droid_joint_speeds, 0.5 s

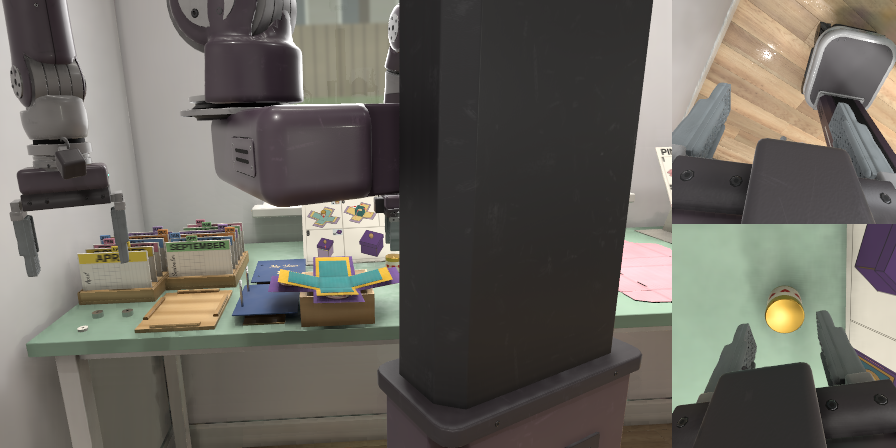R joints 11 62 23 78 -1 17 -77, 467 -265 76, -1 0 -100, 92 -39 0, 58. L joints 48 27 26 126 -25 0 -23, 231 381 206, 0 0 -100, 0 -100 0, 94. Torso joints 830. Base. Camera -424 314 375, 88 -42 -23, -43 -90 -3

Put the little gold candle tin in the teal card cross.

[0.00, 0.11, -0.01, -0.09, 0.00, -0.02, 0.00, 0.38, 0.00, 0.00, 0.00, 0.00, 0.00, 0.00, 0.00, 0.00, 0.000, 0.000, 0.000, 0.000]
